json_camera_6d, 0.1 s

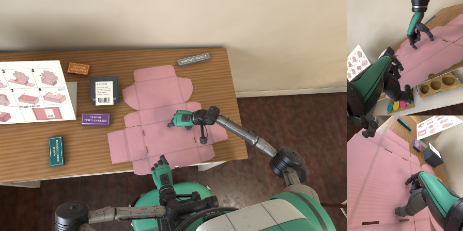R 21 56 1142, -14 30 95, -98 -16 -9, 51, tips 14 0 124, 15 89 126, 6 43 74, -10 40 66, -21 39 60. L -47 226 1055, -19 -3 98, 17 98 7, 28, tips 16 -17 107, 16 -77 108, 6 -43 75, -10 -40 66, -22 -39 59. Base. Camera 1105, 13 -32 -94
{"right": {"position": [0.021, 0.056, 1.142], "rotation": [-0.120, 0.942, -0.313, -0.983, -0.157, -0.095], "gripper": 0.051, "thumb": [0.014, 0.000, 0.124], "index": [0.015, 0.089, 0.126], "middle": [0.006, 0.043, 0.074], "ring": [-0.010, 0.040, 0.066], "little": [-0.021, 0.039, 0.060]}, "left": {"position": [-0.047, 0.226, 1.055], "rotation": [0.967, -0.178, 0.180, 0.169, 0.983, 0.067], "gripper": 0.028, "thumb": [0.016, -0.017, 0.107], "index": [0.016, -0.077, 0.108], "middle": [0.006, -0.043, 0.075], "ring": [-0.010, -0.040, 0.066], "little": [-0.022, -0.039, 0.059]}, "base": [0.000, 0.000, 0.000]}

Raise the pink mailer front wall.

{"right": {"position": [0.022, 0.063, 1.162], "rotation": [-0.122, 0.940, -0.320, -0.984, -0.158, -0.088], "gripper": 0.037, "thumb": [0.016, 0.009, 0.125], "index": [0.014, 0.091, 0.126], "middle": [0.006, 0.043, 0.075], "ring": [-0.010, 0.040, 0.067], "little": [-0.021, 0.039, 0.059]}, "left": {"position": [-0.045, 0.233, 1.075], "rotation": [0.975, -0.140, 0.172, 0.120, 0.985, 0.121], "gripper": 0.028, "thumb": [0.016, -0.017, 0.106], "index": [0.016, -0.077, 0.108], "middle": [0.006, -0.044, 0.075], "ring": [-0.010, -0.040, 0.067], "little": [-0.022, -0.039, 0.059]}, "base": [0.000, 0.000, 0.000]}
